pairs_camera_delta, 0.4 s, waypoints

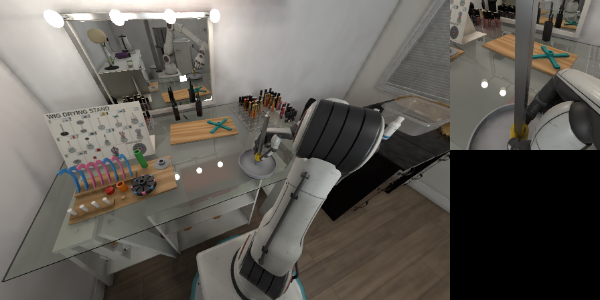R 177 21 770, -42 81 40, -53 -58 62, 13, tips 26 41 176, 22 87 178, 9 64 89, -14 61 79, -31 59 72. Base. Camera 632, 0 -72 -69

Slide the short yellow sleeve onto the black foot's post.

position x=+0 y=+7 z=+7 rotation rx=+0.3 ry=+0.3 rz=-0.1 grip=-13 thumb thumb_x=+0 thumb_y=+31 thumb_z=-11 index index_x=+5 index_y=-27 index_z=-10 middle middle_x=+0 middle_y=-1 middle_z=+1 ring ring_x=+0 ring_y=+0 ring_z=+0 little little_x=+1 little_y=+0 little_z=+0 | base forward=+0 left=+0 turn_left=+0.0
